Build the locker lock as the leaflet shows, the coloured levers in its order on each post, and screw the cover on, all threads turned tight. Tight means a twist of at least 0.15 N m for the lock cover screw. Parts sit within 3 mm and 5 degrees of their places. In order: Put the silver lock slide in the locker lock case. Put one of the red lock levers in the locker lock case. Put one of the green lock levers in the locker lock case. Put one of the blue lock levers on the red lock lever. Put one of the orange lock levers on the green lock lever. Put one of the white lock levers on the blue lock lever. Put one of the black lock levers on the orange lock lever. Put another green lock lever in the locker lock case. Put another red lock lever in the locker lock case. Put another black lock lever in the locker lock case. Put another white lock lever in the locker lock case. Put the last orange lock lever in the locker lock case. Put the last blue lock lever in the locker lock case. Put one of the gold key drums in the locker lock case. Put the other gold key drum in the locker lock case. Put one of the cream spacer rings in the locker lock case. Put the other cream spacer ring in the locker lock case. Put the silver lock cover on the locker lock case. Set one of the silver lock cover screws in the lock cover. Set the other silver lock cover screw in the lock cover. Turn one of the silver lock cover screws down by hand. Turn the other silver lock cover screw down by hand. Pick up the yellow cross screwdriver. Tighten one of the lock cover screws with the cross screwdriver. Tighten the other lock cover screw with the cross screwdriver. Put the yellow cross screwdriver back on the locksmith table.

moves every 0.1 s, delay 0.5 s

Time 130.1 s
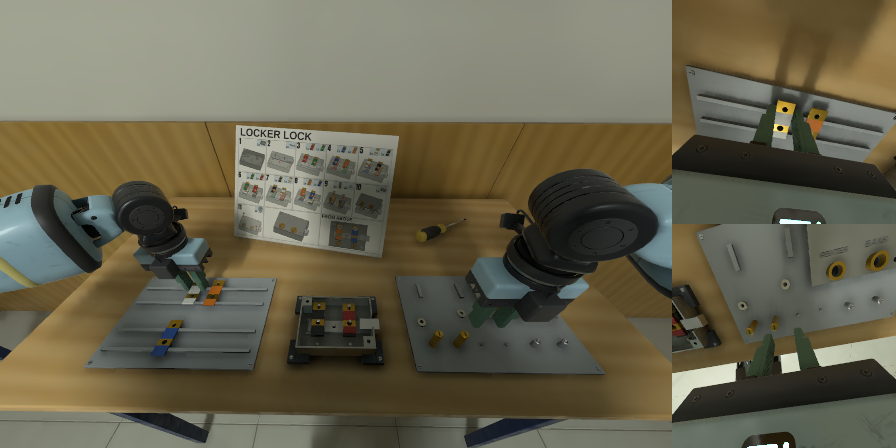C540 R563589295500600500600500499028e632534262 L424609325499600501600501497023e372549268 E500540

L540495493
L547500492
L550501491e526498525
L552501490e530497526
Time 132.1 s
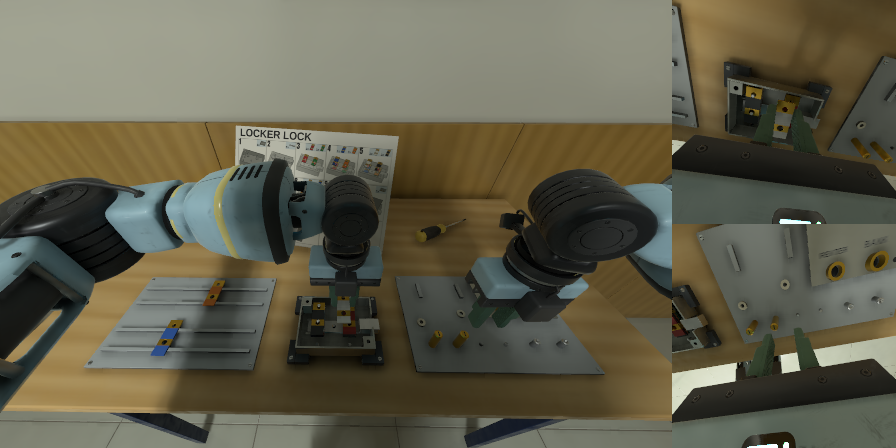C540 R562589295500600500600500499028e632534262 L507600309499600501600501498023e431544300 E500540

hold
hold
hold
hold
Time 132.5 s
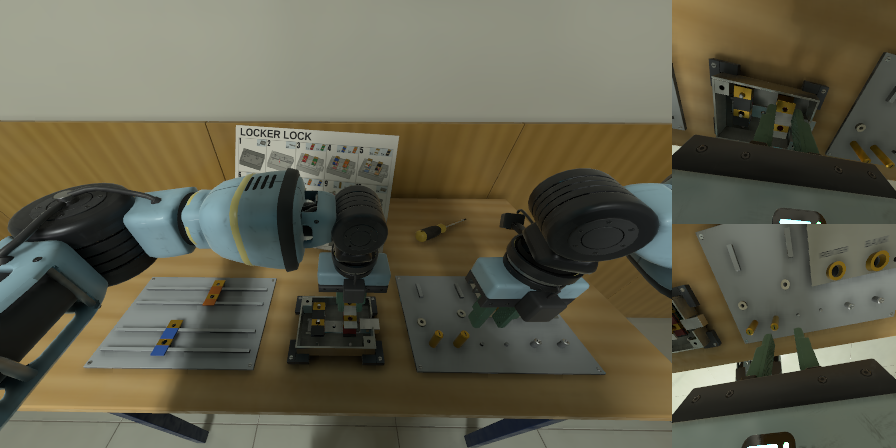C540 R563589295500600500600500499028e632534262 L509602309499600501600501497023e432545300 E500540

L500501500
L499503500499500499500
L499504500
L500504500
L500505500
L500505500
L500505500
L500505500
L500504500
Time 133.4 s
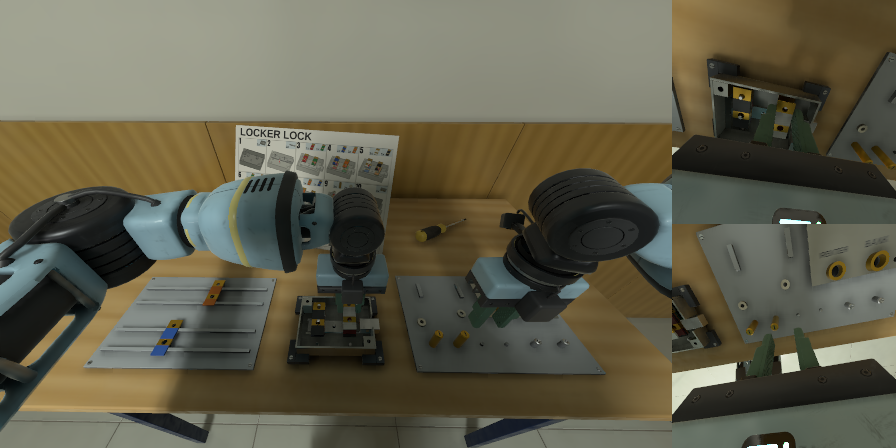C540 R563589295500600500600500499028e632534262 L508604308500600500600500497023e432547300 E500540

hold
hold
hold
L500500500500500500510
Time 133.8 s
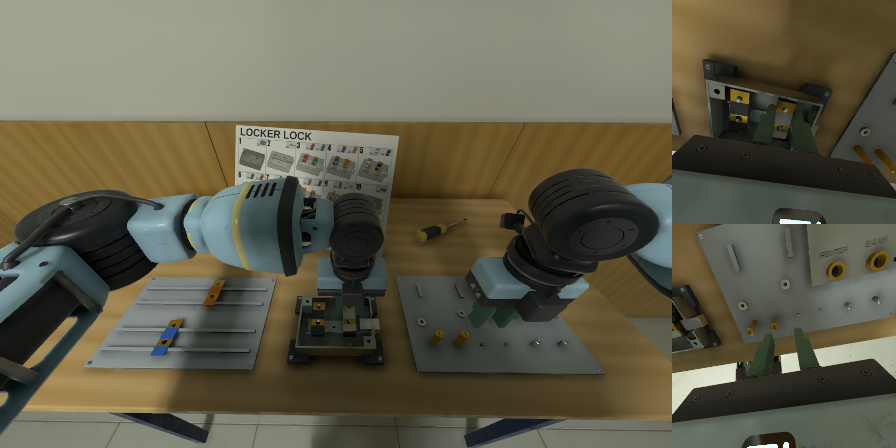C540 R563589295500600500600500499028e632534262 L508606309500600500600500497023e432548300 E500540

L500500500500500500507
hold
hold
L500495500
L499486500
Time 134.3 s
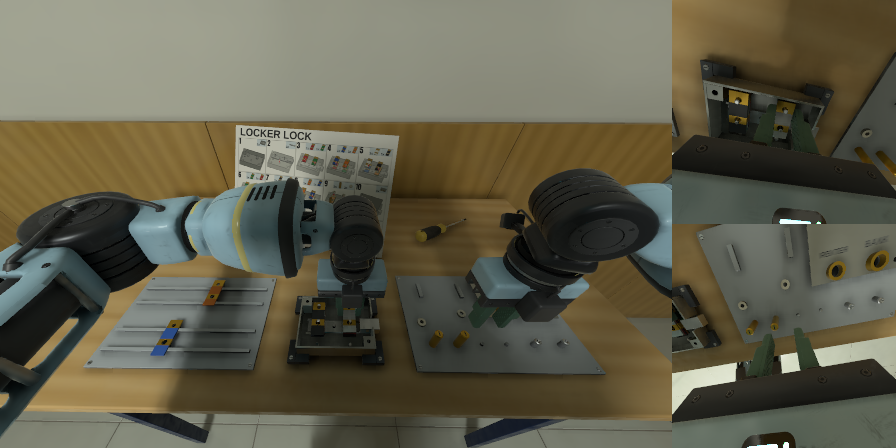C540 R563589295500600500600500499028e632534262 L508607309500600500600500497023e432548300 E500540

L495480501500500500504
L488481502
L477486504e478490497
L465494507e468495495
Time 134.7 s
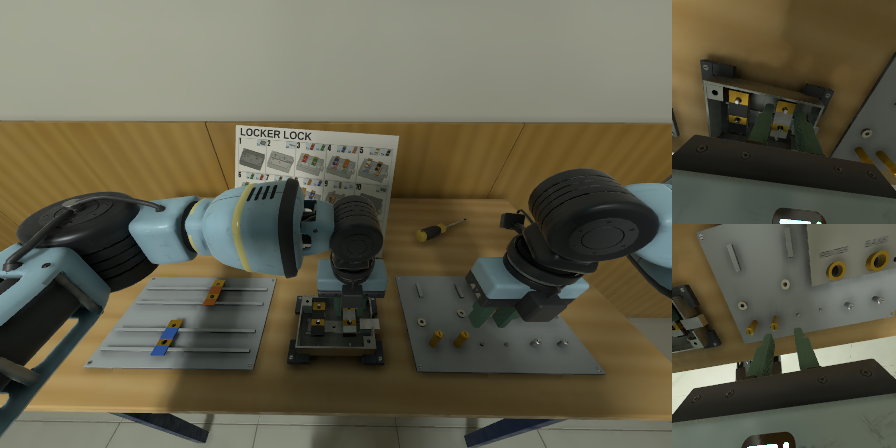C540 R563589295500600500600500499028e632534262 L508606309500600500600500497030e432548300 E500540

L456499509e458498491
L451501509500500500500e454500487
L448500509e454500484
L446502509e454501481
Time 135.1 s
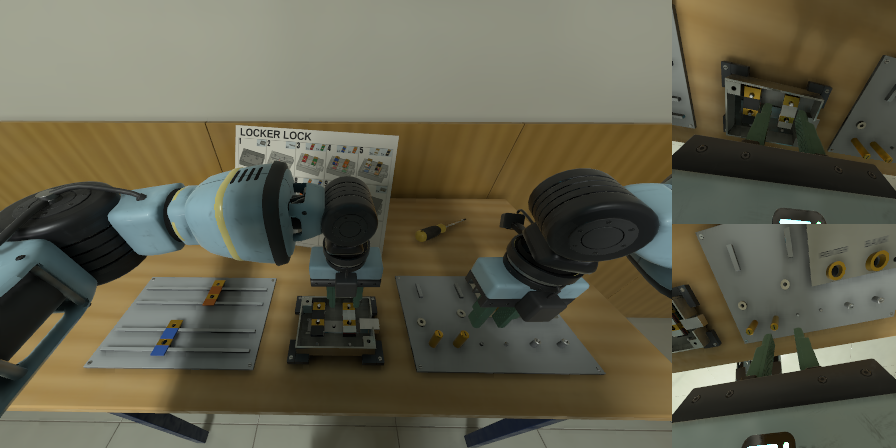C540 R562589295500600500600500499028e632534262 L503598310500600500600500497034e426544299 E500540

L447501510500499501500
L447500510
L447500510
L447501510
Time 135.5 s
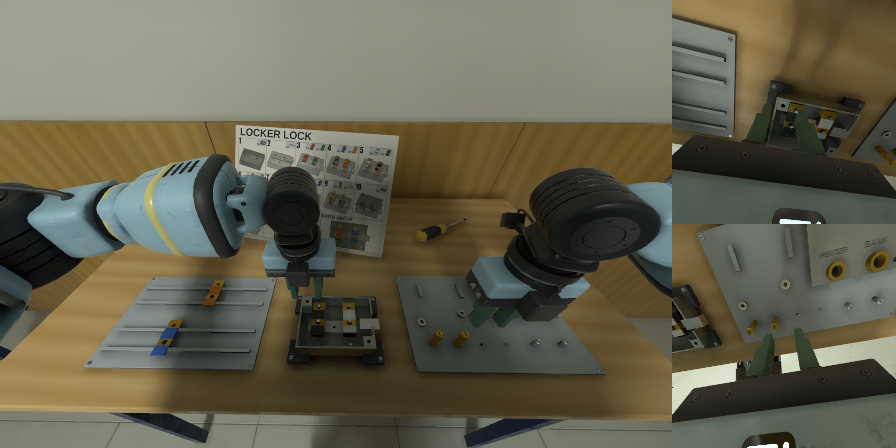C540 R563589294500600500600500499028e632534262 L482598314500600501600500497034e407543294 E500540

L449501509e470499475
L456501508e476498478
L465504507e484500484
L476510504
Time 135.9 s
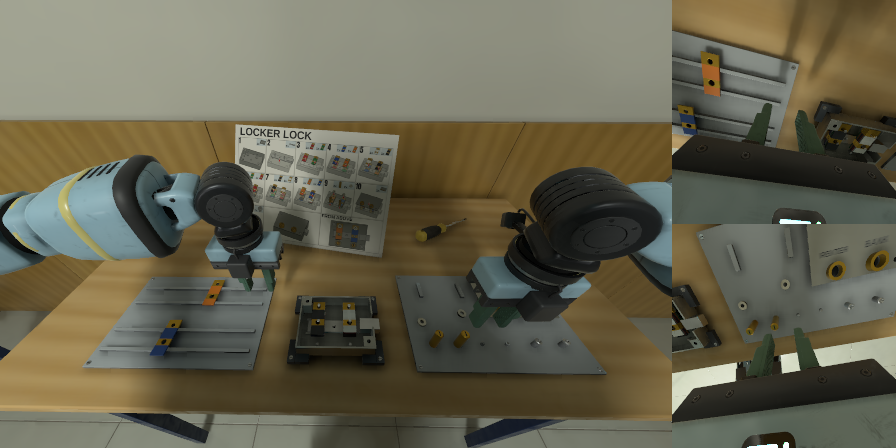C540 R563589294500600500600500499028e632533262 L461598317500600501600500498034e393543287 E500540

L487513503500499500500
L494514502
L498511500
L500505500
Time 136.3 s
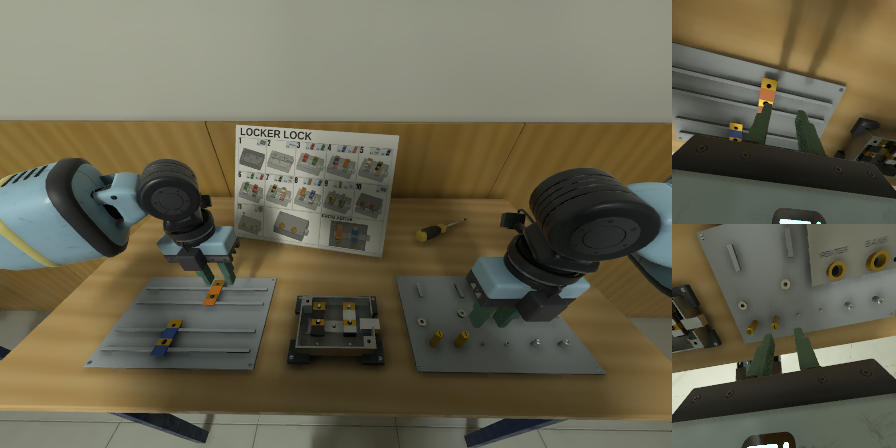C540 R563589294500600500600500499028e632534262 L441599321500600500600500498034e380544276 E500540

L500501500
hold
hold
hold
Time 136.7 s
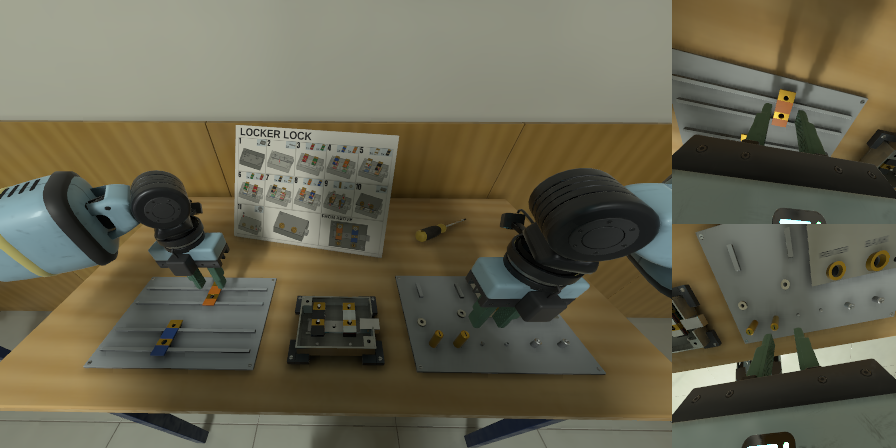C540 R563589294500600500600500499028e632534262 L435605322500600500600500499034e376547272 E500540

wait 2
L500504500
L500509500500501500500
L500510500
L500508500501501500500
L501505500
hold
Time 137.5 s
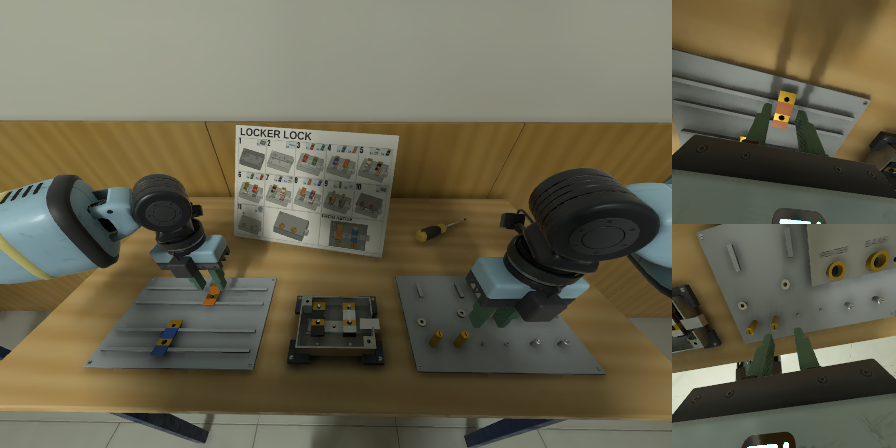C540 R563589295500600500600500499028e632534262 L435605323500600500600500499034e376547273 E500540

hold
L500501500499500500484
hold
hold
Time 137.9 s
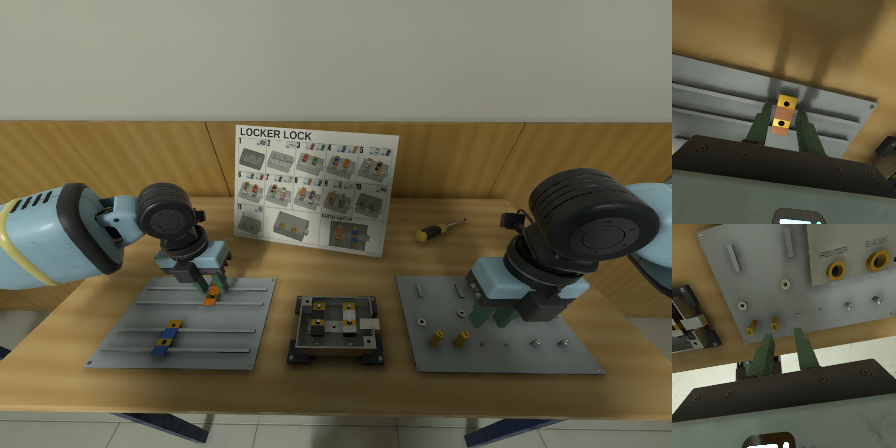C540 R563589295500600500600500499028e632534262 L436609323500600501600500498034e376549272 E500540

hold
L500499500
L500491500500500500493
L501480500
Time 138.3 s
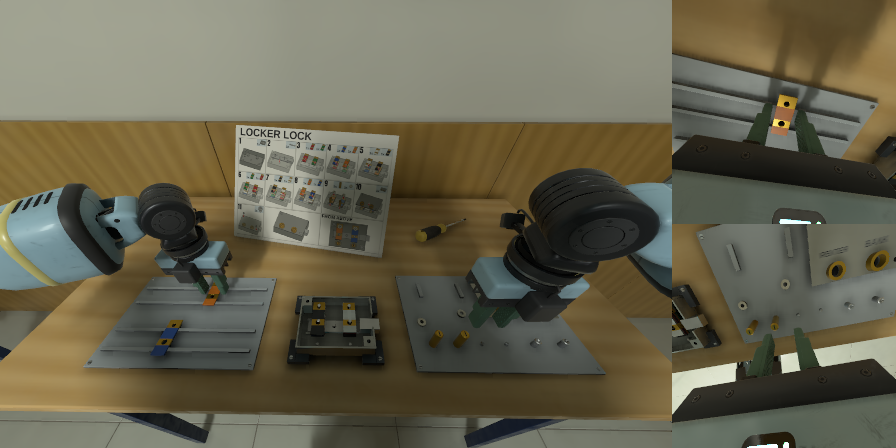C540 R563589295500600500600500499028e632534262 L436609323500600501600500498023e376549273 E500540

L507473498
L516474495
L528483492e514489514
L538493490
L545499489
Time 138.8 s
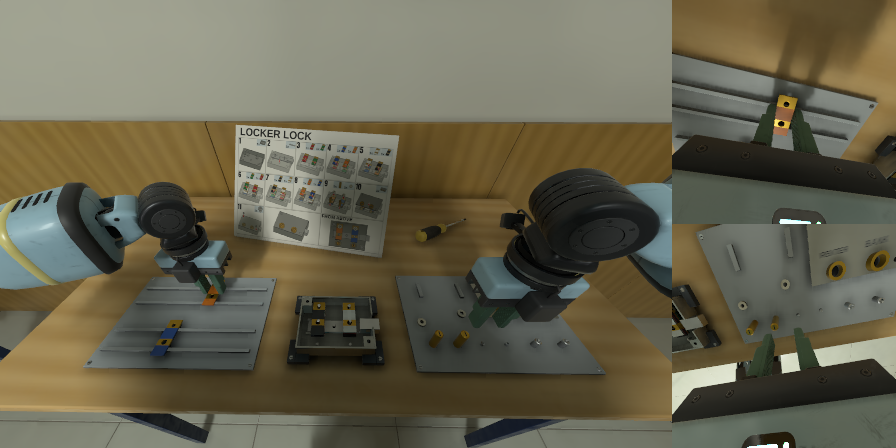C540 R563589294500600500600500499028e632534262 L436607322500600501600500498023e376548272 E500540

L549501488
L549501487
L550501487e535498523
L551501487e537498522
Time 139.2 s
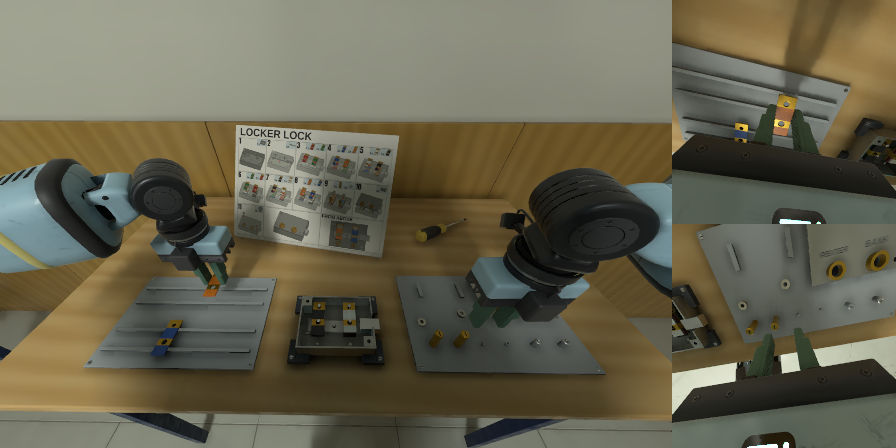C540 R563589294500600500600500499028e632534262 L443597320500600501600500498023e379544276 E500540

L549501487e539498520
L544501488
L538501491
L528503493
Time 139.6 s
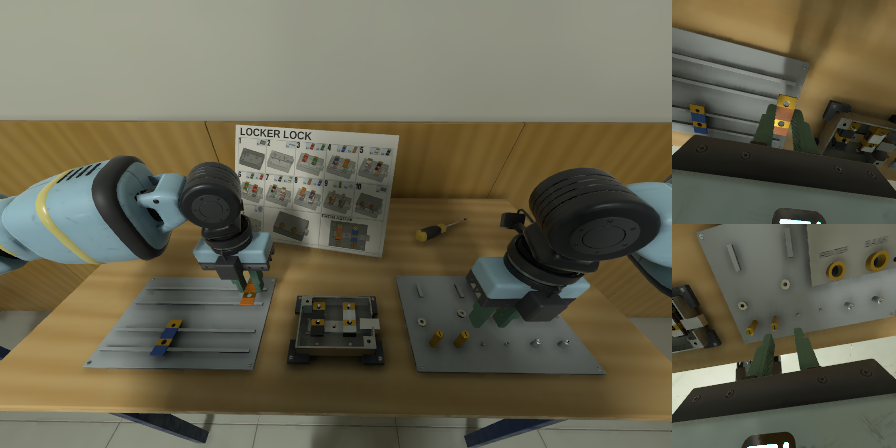C540 R563589294500600500600500499028e632533262 L463597315499600501600501498023e391544286 E500540

L518506495
L509509498
L504510499
L501507500
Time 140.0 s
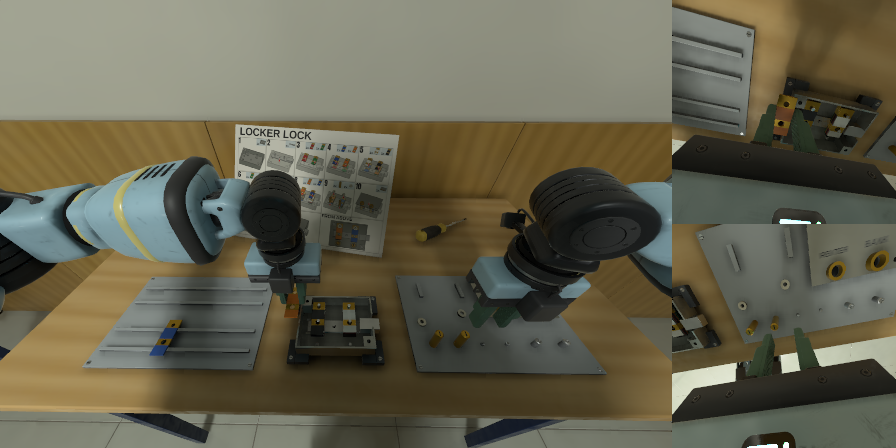C540 R562589294500600500600500499028e632533262 L486598309499600501600501498023e412543295 E500540

hold
L500500500
hold
hold
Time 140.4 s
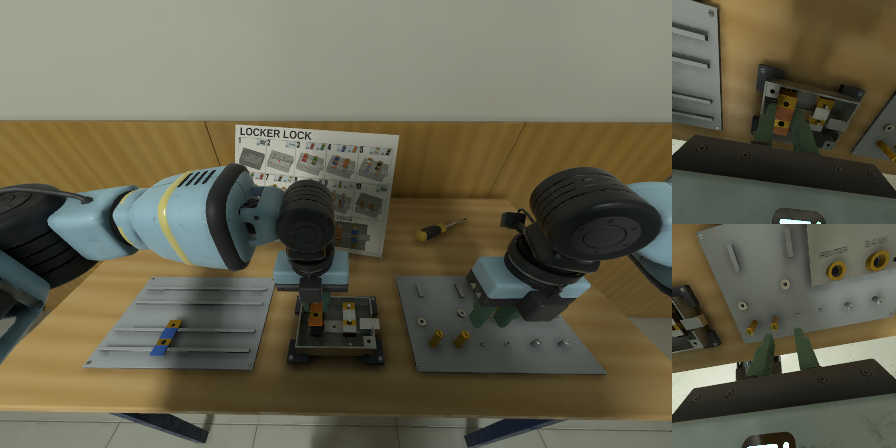C540 R562589294500600500600500499028e632533262 L493600307499600501600501498023e416544297 E500540

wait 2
L500501499
L500502499499501500500
L500504499
L501504500
L500504500
L500504500
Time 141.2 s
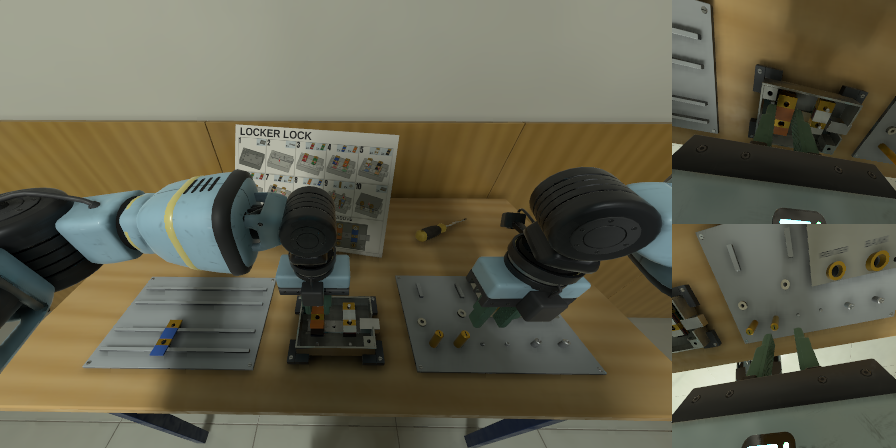C540 R563589294500600500600500499028e632533262 L493602307500600501600500498023e417545297 E500540

L500504500
L500504500
L500503500
hold
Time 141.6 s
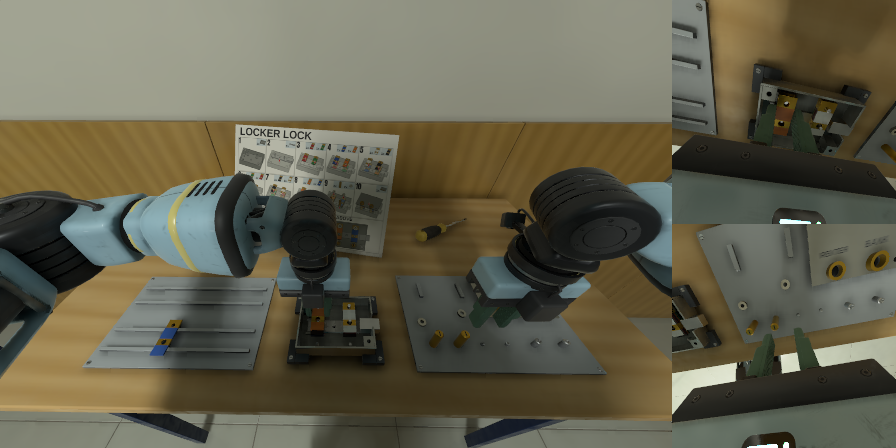C540 R563589294500600500600500499028e632533262 L494603307500600500600500497023e417546297 E500540

hold
hold
L500500500500500500510
L500500500500500500507
